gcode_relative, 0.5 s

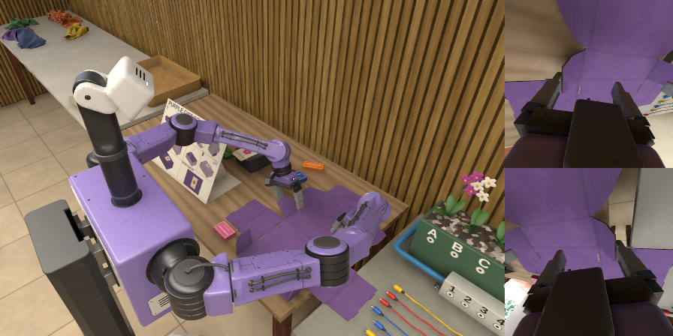R 634 -194 75, -3 32 -95, 9 -94 -32, 94. L 608 61 75, 3 -31 -95, 10 -94 31, 94. Base. Camera -69 -674 1043, 45 64 -63, 80 -59 -3

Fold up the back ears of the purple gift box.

T1 G91 G1 X-2.2 Y25.3 Z-1.1 A5.0 B0.4 C-0.1 S54.0
T2 G91 G1 X2.5 Y-25.7 Z-0.9 A-5.2 B-0.4 C0.0 S60.5
